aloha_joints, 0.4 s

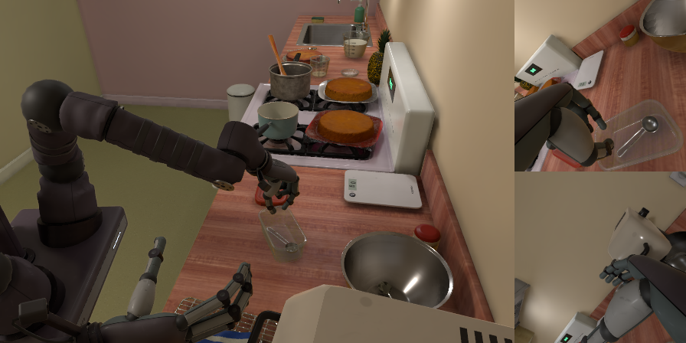R joints 32 -3 -9 116 94 68 -34, 509 -313 332, 43 89 13, 90 -43 -3, 114, tips 15 -24 137, 21 109 141, 4 109 141, -13 110 136, -28 111 118. L joints -69 59 -61 94 -1 36 50, 641 71 104, -6 9 -99, -89 -45 1, 5, tips 15 -26 140, 15 -58 140, 7 -35 79, -9 -32 70, -22 -32 62. Torso joints 526. Camera 597 -685 721, -1 83 -56, 100 -1 -3
[-1.198, 1.032, -1.072, 1.647, -0.024, 0.630, 0.875, 0.05, 0.015, -0.026, 0.140, 0.015, -0.058, 0.140, 0.007, -0.035, 0.079, -0.009, -0.032, 0.070, -0.022, -0.032, 0.062, 0.553, -0.061, -0.153, 2.024, 1.643, 1.184, -0.600, 1.00, 0.015, -0.024, 0.137, 0.021, 0.109, 0.141, 0.004, 0.109, 0.141, -0.013, 0.110, 0.136, -0.028, 0.111, 0.118, 0.526]

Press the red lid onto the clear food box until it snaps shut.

[-1.203, 0.925, -1.067, 1.749, -0.003, 0.474, 0.796, 0.05, 0.015, -0.026, 0.140, 0.015, -0.057, 0.140, 0.007, -0.035, 0.079, -0.009, -0.032, 0.070, -0.022, -0.032, 0.063, 0.554, -0.060, -0.154, 2.023, 1.643, 1.184, -0.600, 1.00, 0.015, -0.024, 0.137, 0.021, 0.109, 0.141, 0.004, 0.109, 0.141, -0.013, 0.110, 0.136, -0.028, 0.111, 0.118, 0.526]
